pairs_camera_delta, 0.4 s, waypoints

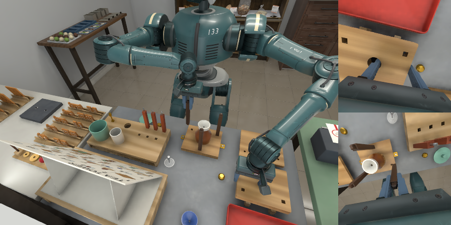R 84 -30 762, 8 72 69, -94 -18 29, 15. L 292 257 641, 8 72 69, -94 -18 29, 72. Base. Camera 1418, -7 -72 -69

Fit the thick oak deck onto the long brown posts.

R: position x=+21 y=+19 z=+22 rotation rx=-0.2 ry=+0.1 rz=-0.1 grip=-8 | L: position x=+0 y=+0 z=+0 grip=-11 | base forward=+0 left=+0 turn_left=+0.0
